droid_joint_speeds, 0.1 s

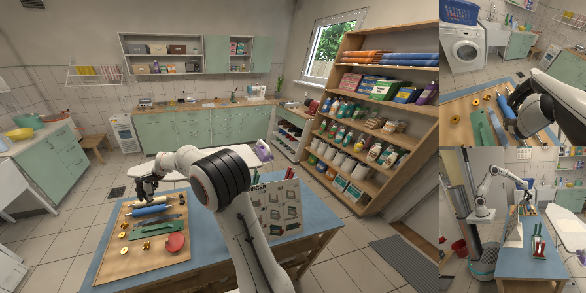R joints -27 28 93 29 39 -44, 602 407 175, -23 18 -96, 77 63 -7, 31, tips 21 41 177, 34 93 178, 9 93 178, -14 57 94, -30 56 85. Torso joints 587. Base. Camera 30 139 816, 83 -18 -53, -21 -98 0

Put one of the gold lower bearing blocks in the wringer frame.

[-0.28, 0.47, -0.44, 0.25, 0.00, -0.17, 0.78, 0.000, 0.000, 0.000, 0.000, 0.000, 0.000, 0.000, 0.000, 0.000, 0.000, 0.000, 0.000, 0.000, 0.000, 0.000, 0.000, 0.000, 0.000, 0.00]
